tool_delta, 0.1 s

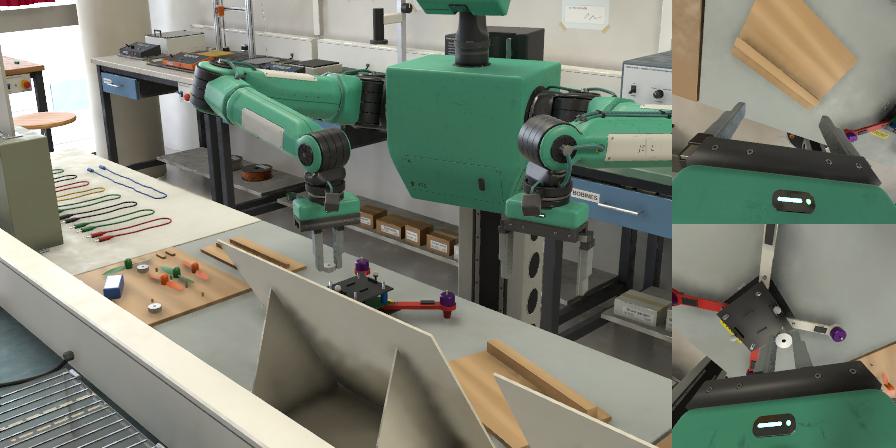R -34 571 1413, 0 100 0, -95 0 -31, 23. L 294 510 1171, 0 100 0, -79 0 61, 110. Base. Camera 680, -1 33 94, 100 4 0

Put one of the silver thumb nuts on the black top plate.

R501498512500500499477 L500501500 B500500500
